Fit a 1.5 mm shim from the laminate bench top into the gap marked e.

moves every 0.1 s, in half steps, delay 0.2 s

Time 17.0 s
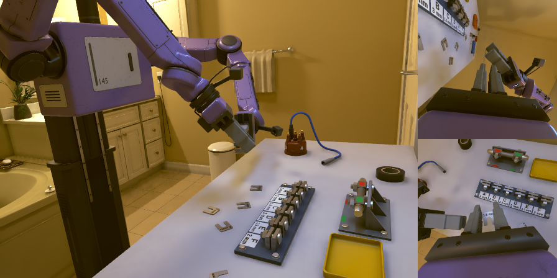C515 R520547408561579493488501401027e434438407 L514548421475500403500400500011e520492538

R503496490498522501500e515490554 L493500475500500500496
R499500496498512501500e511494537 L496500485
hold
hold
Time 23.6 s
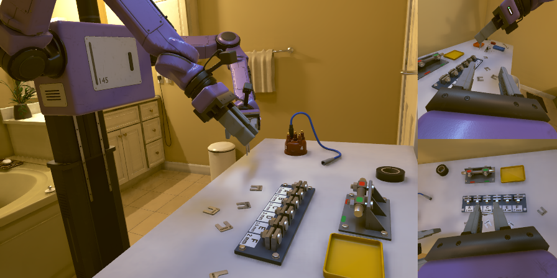C515 R521541390562575476463501407027e433435410 L516544435484516403401500517053e519484554

R535570412498520501500e552574479 L504494525532488495523
R528574429498518501500e546574481 L501498512525490496500
R520570451497514500500e539568485 L501500504516494498500
R512562470499508498500 L498500501
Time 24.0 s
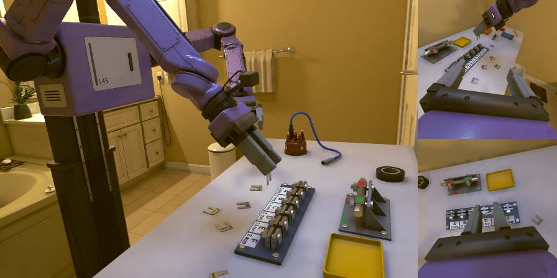C515 R527552375558575469453501412027e442447407 L517543441492534406400500509094e516477562

R506548485499504498500
R501534492
R500520497
hold
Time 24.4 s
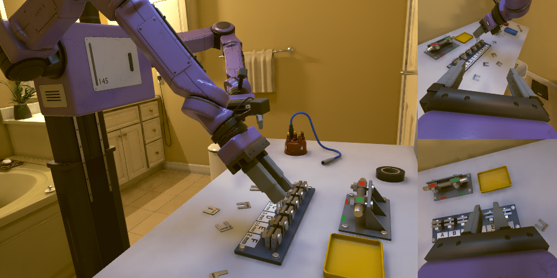C515 R529561371557575467450500414027e446455404 L517543441493537407400501508094e516476562

hold
hold
R500500500
R500502500
R500504500
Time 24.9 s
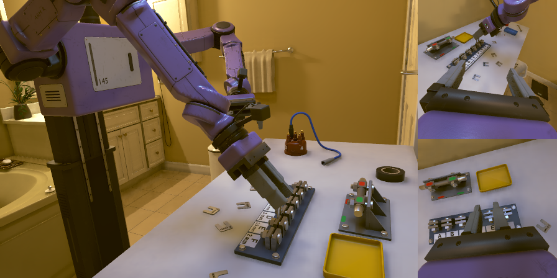C515 R529562371558575467450500414027e446456403 L517543441493537407400501508094e516476562

R500506500
R500506500
R499506498
R499506498
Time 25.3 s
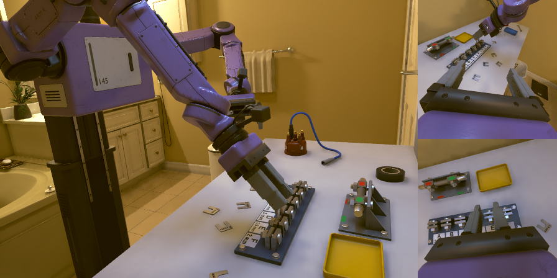C515 R529563371557575467450500414027e446457403 L517543441493537407400501508094e516476562

R500508500
R500510500
R498510501
R498512501
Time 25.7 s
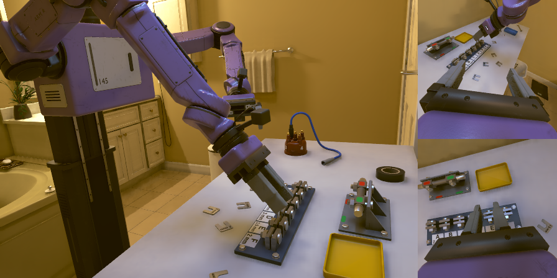C515 R529565370557575467450500414027e446458402 L517543441493537407400501508094e516476562

R500512500
R500514500
R500514500
R500514500
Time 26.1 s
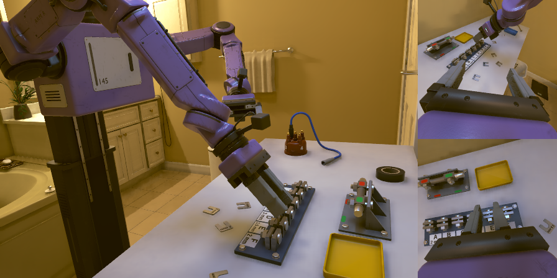C515 R529567370558575467450500414027e446460401 L517543441493537407400501508094e516476562

R500514500
R500512500
R500510500
R500508500
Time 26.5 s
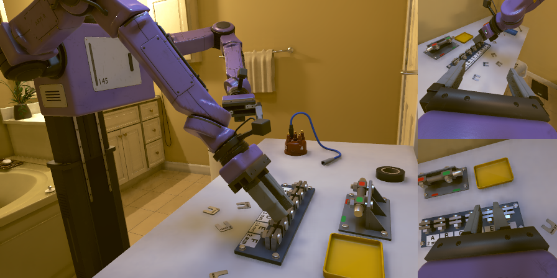C515 R529569370557575467450500414027e447462400 L517543441493537407400501508094e516476562

R500506500
R500506500
R498506501
R498508501
